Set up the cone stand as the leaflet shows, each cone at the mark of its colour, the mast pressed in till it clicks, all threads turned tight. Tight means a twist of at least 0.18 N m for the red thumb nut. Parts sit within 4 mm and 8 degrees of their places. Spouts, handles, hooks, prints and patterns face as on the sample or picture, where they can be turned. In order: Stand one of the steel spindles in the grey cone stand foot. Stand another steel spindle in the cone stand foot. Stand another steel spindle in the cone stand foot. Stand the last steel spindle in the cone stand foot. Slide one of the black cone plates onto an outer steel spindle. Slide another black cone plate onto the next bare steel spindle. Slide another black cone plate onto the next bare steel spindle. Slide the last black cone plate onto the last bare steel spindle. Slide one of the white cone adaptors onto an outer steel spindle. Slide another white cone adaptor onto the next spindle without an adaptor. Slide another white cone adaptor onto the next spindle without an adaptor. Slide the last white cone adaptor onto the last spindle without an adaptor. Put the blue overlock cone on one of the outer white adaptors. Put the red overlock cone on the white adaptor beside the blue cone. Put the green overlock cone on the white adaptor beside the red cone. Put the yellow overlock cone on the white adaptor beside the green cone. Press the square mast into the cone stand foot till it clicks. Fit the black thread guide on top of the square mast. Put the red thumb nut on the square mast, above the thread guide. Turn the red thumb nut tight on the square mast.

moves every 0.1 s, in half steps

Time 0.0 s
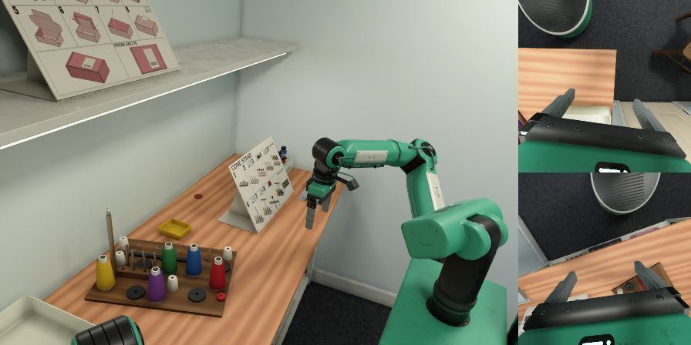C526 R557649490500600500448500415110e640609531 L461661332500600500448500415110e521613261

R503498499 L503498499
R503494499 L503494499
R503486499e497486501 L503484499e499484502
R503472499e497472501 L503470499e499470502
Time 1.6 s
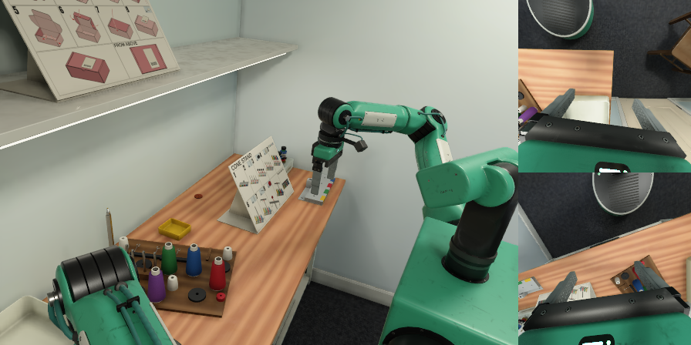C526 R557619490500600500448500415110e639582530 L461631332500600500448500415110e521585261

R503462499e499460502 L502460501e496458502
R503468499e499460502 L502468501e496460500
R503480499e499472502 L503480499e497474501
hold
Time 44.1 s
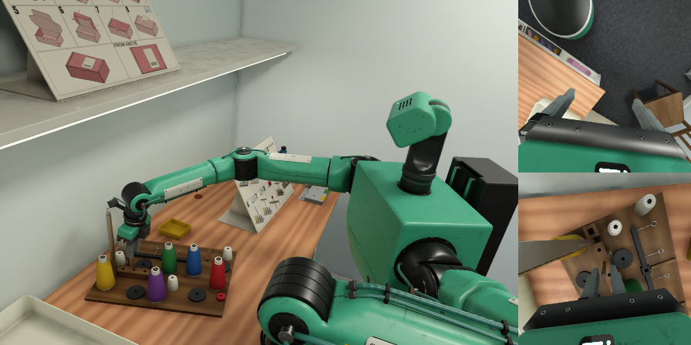C526 R415694490487599504529499596021e499630540 L517626324500600500507500400110e608578300

R503518501
R503508501
hold
hold
R503498503500500500479
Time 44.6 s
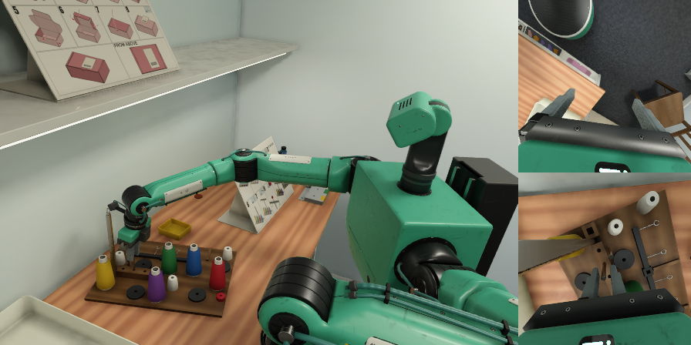C526 R415696490487599504529500596021e500632540 L517626324500600500507500400110e608578300

hold
hold
R502498504
hold
hold
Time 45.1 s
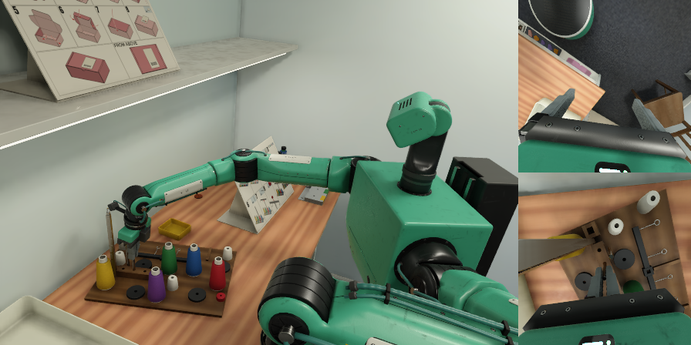C526 R415696490487599504529500596007e500632540 L517626324500600500507500400110e608578300

R502482504
R502464504
R502434504501500502500
R507412506
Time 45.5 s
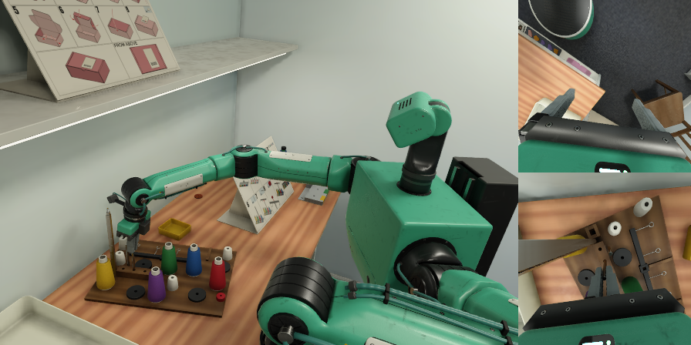C526 R415687490486599504528500596007e500629541 L517626324500600500507500400110e608578300

R519398514e505446522
R536402524
R557416539
R576438554
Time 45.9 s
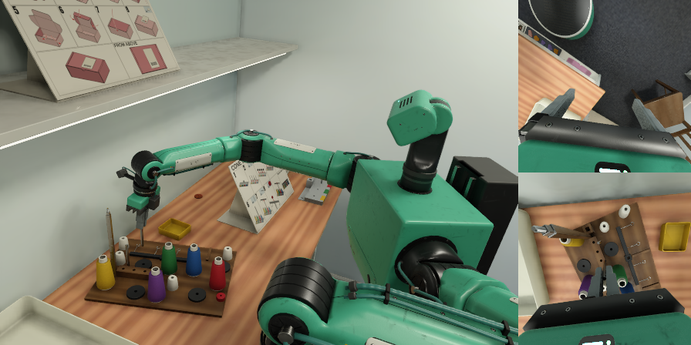C526 R424668496486599504528500596007e503618551 L517626324500600500507500400110e607577299

R586458562
R591474565
R595486565
R595494565
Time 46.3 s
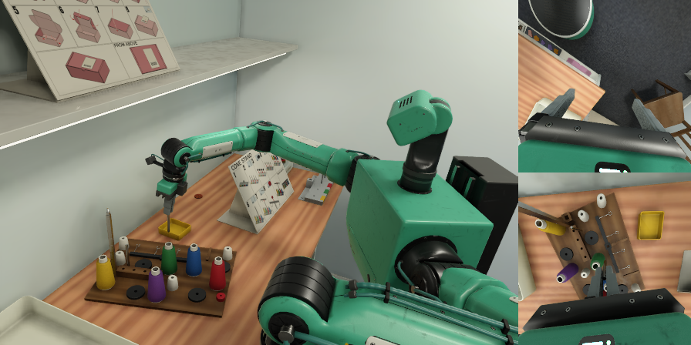C526 R443663509486599504528500596007e514616571 L517626324500600500507500400110e607577299

R596500567
R596506567
R595508565e575502573
R595506565
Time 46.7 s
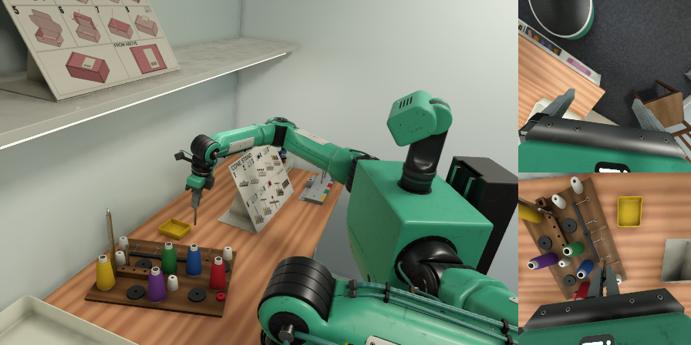C526 R462664523486599504528500596007e529617589 L517626324500600500507500400110e607578299

R595504565
R596506567
R595508565499500498500
R595506565
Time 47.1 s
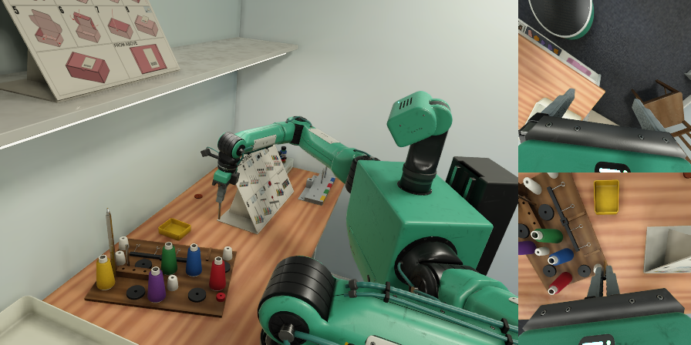C526 R482665537486599504528500596007e549619602 L517626324500600500507500400110e607578300

R595506565
R595506565
R595504565
R594504566
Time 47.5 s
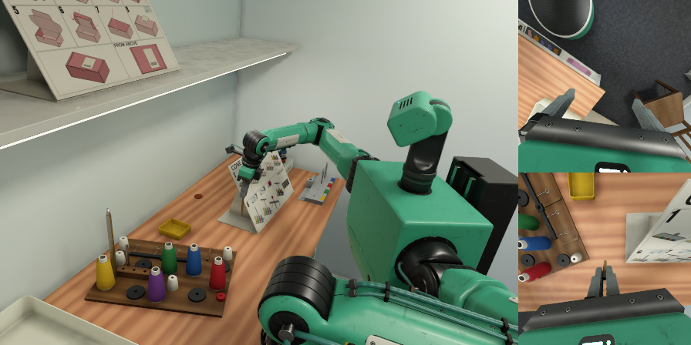C526 R502667550486599504528500596007e573621611 L518626324500600500507500400110e607578300

R593504566
R593504564
R593504566e636516501 Le498498501
R592504566e636518490
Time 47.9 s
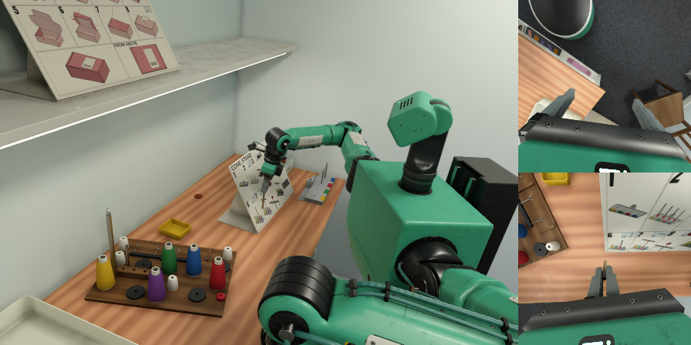C526 R521668564486599504528500596007e602623614 L518626324500600500507500400110e607578300

R588506568e636520479
R587506571e634518469
R586504573e628518459
R585504576e620516451
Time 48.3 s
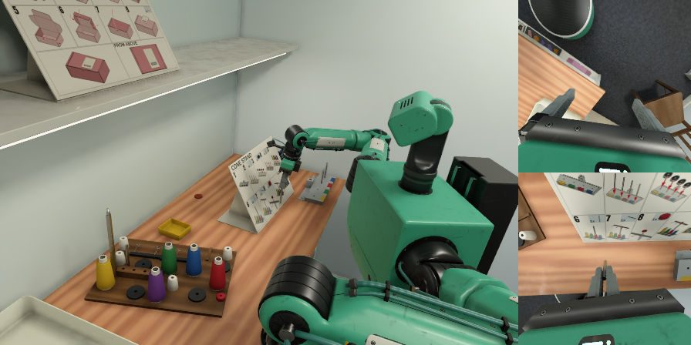C526 R539669579486599503528501596007e631627607 L518626324500600500507500400110e607577300

R582504581e614514445
R579504582e600510444
R576504586e588510445
R571504585e570510450
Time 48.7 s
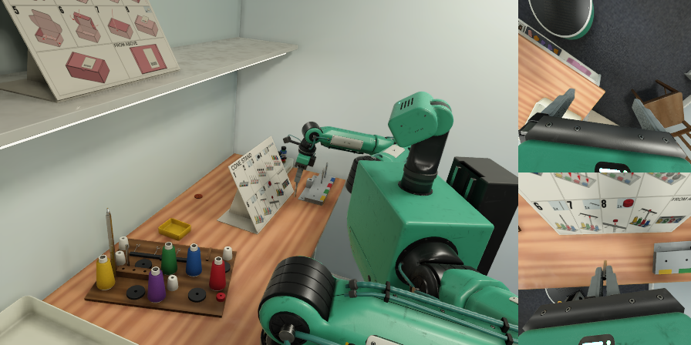C526 R554671595486599503528501596007e653630596 L518626324500600500507500400110e607578300

R568504589e559508454
R565504592e547504462
R562504596e533504469
R559506597e521502478
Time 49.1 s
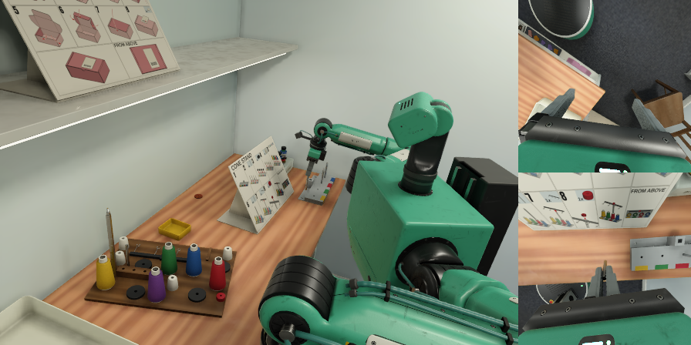C526 R569672616486599503528501596007e663632587 L518626324500600500507500400110e607578300

R555506599e509498490
R551506600e503500497
R550506603e493502505
R547512600e490502508
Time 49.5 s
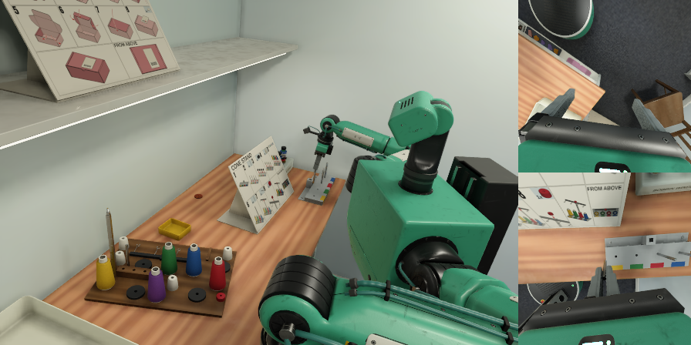C526 R580674638486599502528502596007e665632586 L518626324500600500507500400110e607577300

R545520596e487502512
R541524591501500497500e483502516
R536530578e481506516
R527538562
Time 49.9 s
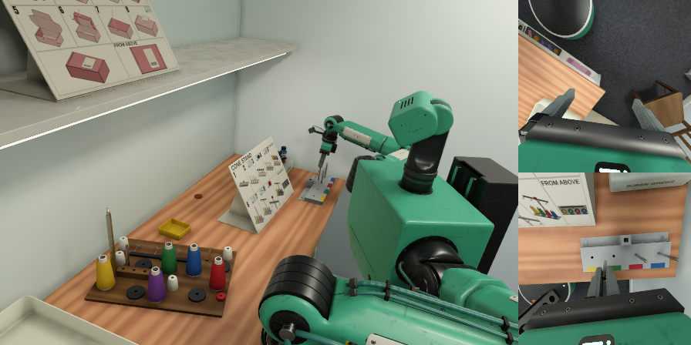C526 R589680656487599502528502596007e662633589 L518626324500600500507500400110e607577300

R520550544
R514558529
R505550513
R502532504e497518499
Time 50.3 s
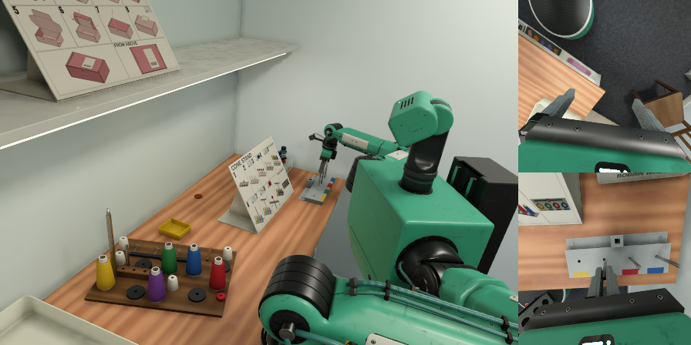C526 R591691661487599503528501596007e660635590 L518626324500600500507500400110e607577300

R499516498
R501506497
hold
hold
R500498500
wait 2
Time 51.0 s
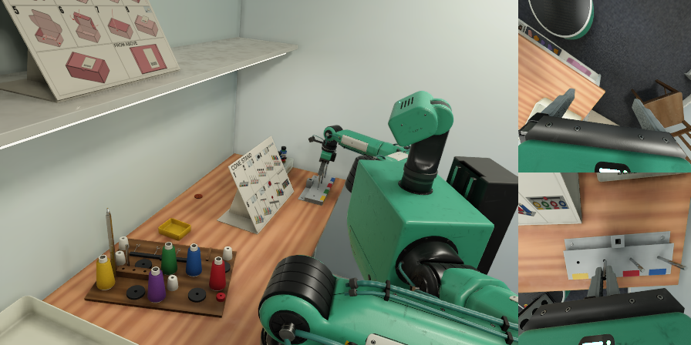C526 R591692661487599503528501596007e659637590 L518626324500600500507500400110e607577300

hold
hold
hold
R501498497
R500498496
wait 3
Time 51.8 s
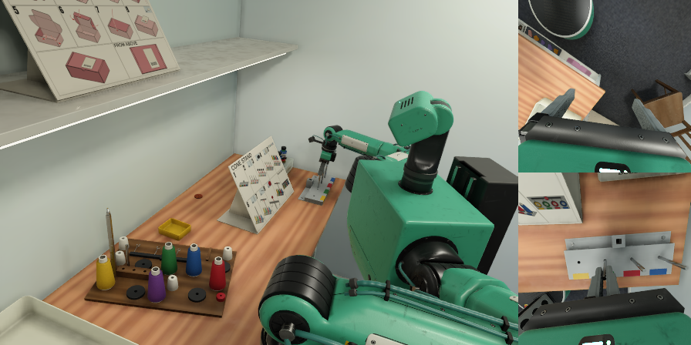C526 R591692661487599503528501596007e660637590 L518626324500600500507500400110e607577300

R501502497501500502500
R500506496
R500508496
R501508497
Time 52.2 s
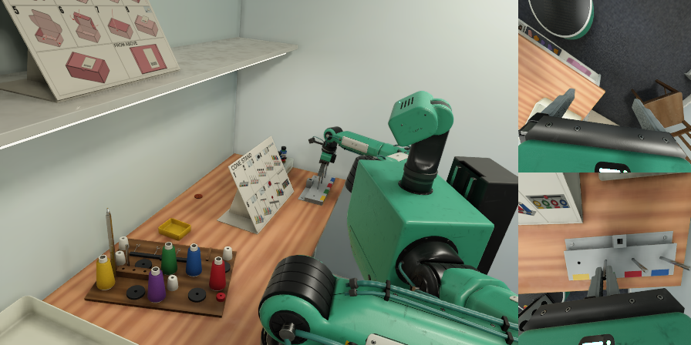C526 R590694660486599503528501596007e660638589 L518626324500600500507500400110e607577300

R501508497
R502510499
R501514497
R502520499
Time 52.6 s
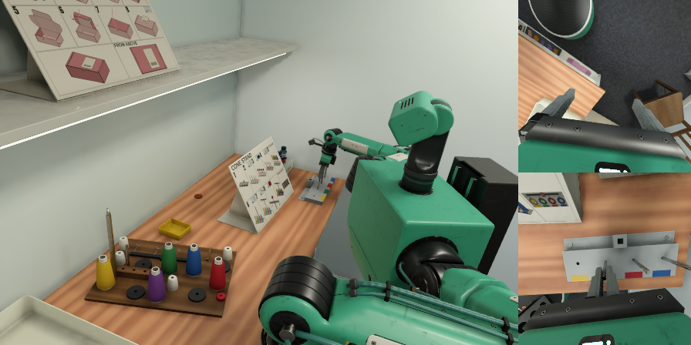C526 R591696660486599504528500596007e660638589 L518626324500600500507500400110e607577300

R500522500
R500524500
R500524500
R502522499
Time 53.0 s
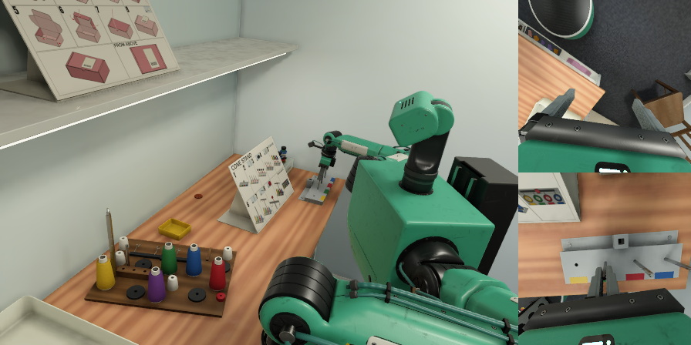C526 R591699660486599504528500596007e660639589 L518626324500600500507500400110e607577300

R502518499e499512498
Re499512498
hold
hold
R500516500498500501511
